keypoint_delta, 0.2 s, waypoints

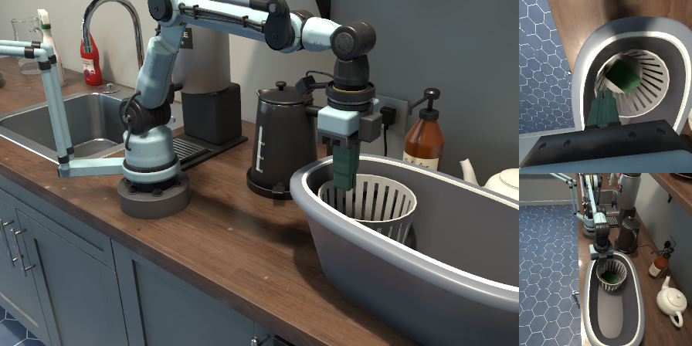R 127 370 701, 1 100 0, 62 0 79, 2. Camera 572, -1 45 89, 100 1 0

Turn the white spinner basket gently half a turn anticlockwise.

R487511490499500506499500493
